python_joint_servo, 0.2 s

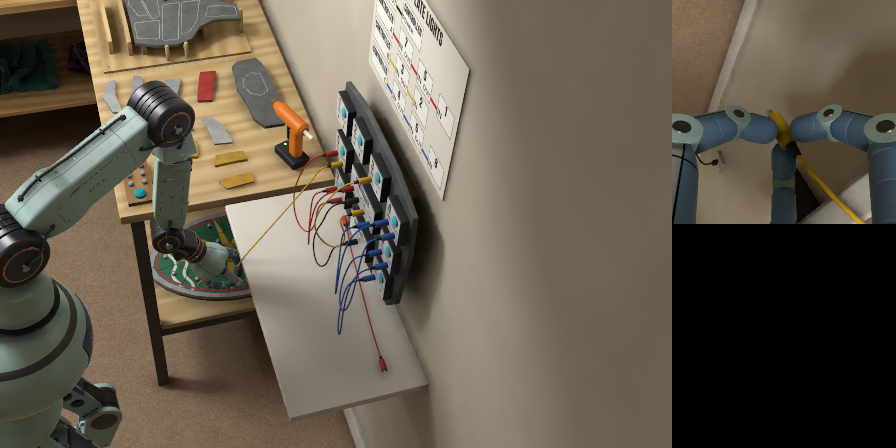R joints -26 59 123 31 -45 0, 443 137 730, 60 -8 -80, 79 -5 60, 12, tips 0 -14 133, 13 7 134, -12 7 134. Torso joints 304. Base. Camera 168 -1186 2425, 24 63 -74, 95 -31 5
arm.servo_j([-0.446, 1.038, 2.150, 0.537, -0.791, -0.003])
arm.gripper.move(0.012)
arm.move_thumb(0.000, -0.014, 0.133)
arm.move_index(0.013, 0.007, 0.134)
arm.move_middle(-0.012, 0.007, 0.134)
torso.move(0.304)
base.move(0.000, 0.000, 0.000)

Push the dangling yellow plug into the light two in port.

arm.gripper.move(0.000)
arm.move_thumb(0.000, -0.009, 0.129)
arm.move_index(0.003, 0.002, 0.126)
arm.move_middle(-0.003, 0.002, 0.126)
